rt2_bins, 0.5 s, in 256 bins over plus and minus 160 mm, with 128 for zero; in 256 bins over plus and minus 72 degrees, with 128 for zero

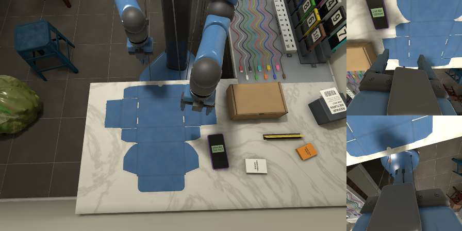R 326 -70 148, 0 0 -100, 15 -99 0, 7. L 530 178 211, 7 -1 -100, 0 -100 1, 80. Base. Camera 774 146 857, -30 -6 -95, -18 98 -1

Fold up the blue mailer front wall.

0 128 128 128 128 128 128 232 128 128 128 128 128 128 38 151 113 125
